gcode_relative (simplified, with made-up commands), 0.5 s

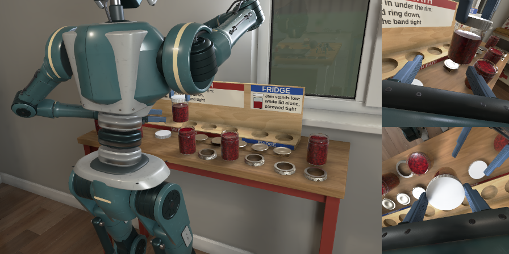R 369 22 206, -3 1 -100, 14 99 0, 70. L 348 105 122, 67 -72 -18, -74 -68 -1, 88. Base. Camera -656 -590 531, 82 45 -36, 47 -88 -5

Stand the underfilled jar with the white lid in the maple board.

T1 G91 G1 X28.6 Y-78.4 Z59.5 A0.6 B1.1 C40.3 S60.6
T2 G91 G1 X-15.8 Y113.3 Z10.8 A0.2 B-0.1 C1.3 S88.4
